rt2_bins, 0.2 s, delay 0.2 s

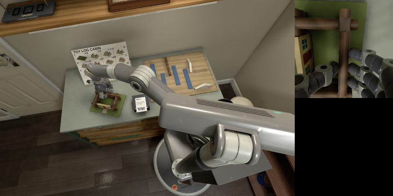R 589 483 97, 0 0 -100, 87 -50 0, 14, tips 0 -20 175, 30 17 178, 0 17 178, -30 18 178. Base. Camera -70 266 1137, 45 -6 -89, -27 -96 -7

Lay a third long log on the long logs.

0 128 128 128 128 128 128 216 128 126 128 128 131 128 128 130 128 128 130 128 128 128 128
